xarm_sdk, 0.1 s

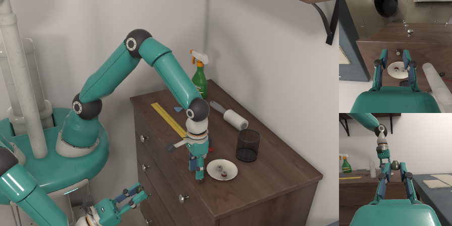R 501 234 125, 0 91 42, 100 0 -1, 23. L 437 458 70, 6 -1 -100, -100 4 -6, 38. Camera 1227 1 899, -76 35 -55, 42 91 0
right.set_servo_cartesian([500.9, 233.7, 124.7, -1.1, -65.4, -89.1])
right.set_gripper_position(201)
left.set_servo_cartesian([436.6, 457.6, 70.4, -176.6, -0.5, -92.2])
left.set_gripper_position(340)

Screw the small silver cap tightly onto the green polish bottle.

right.set_servo_cartesian([500.8, 233.6, 125.0, -0.8, -65.3, -89.3])
right.set_gripper_position(133)
left.set_servo_cartesian([430.2, 478.5, 56.0, -179.7, 0.0, -83.7])
